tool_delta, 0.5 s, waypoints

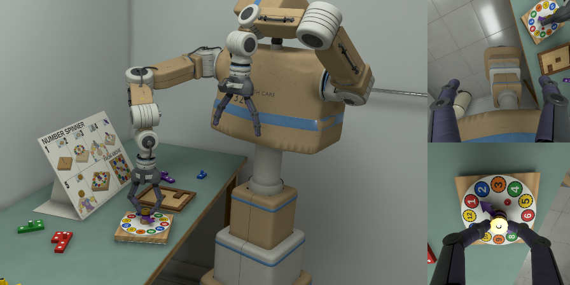R -181 646 1279, 0 100 1, 99 0 -14, 21, tips 0 -19 145, 0 19 146. L 84 351 1252, 0 100 0, -79 0 61, 126, tips 0 75 146, 0 -74 147. Base. Camera 723, 2 31 95, 100 -5 0

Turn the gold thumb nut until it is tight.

R499500500500499563485t500524489i500465481 L500500500 B500500500
